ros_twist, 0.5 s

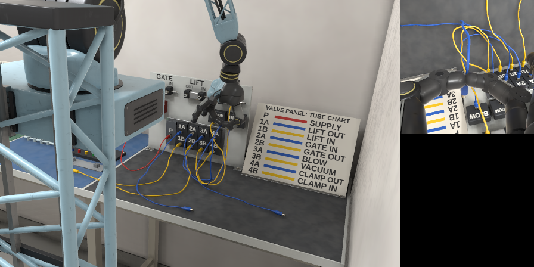R 704 -79 1107, 22 11 -97, 21 97 16, 0, tips 0 -14 158, 30 96 175, 0 5 161, -30 96 175. Camera -487 -442 1528, 88 33 -34, 37 -93 6

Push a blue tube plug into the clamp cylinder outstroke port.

twist: {linear: {x: 0.183, y: 0.144, z: 0.053}, angular: {x: 0.04, y: 0.05, z: 0.39}}
gripper: {position: 0.000}
thumb: {thumb_x: 0.000, thumb_y: -0.010, thumb_z: 0.009}
index: {index_x: 0.000, index_y: -0.008, index_z: 0.003}
middle: {middle_x: 0.000, middle_y: 0.017, middle_z: 0.017}
ring: {ring_x: 0.000, ring_y: -0.007, ring_z: 0.003}
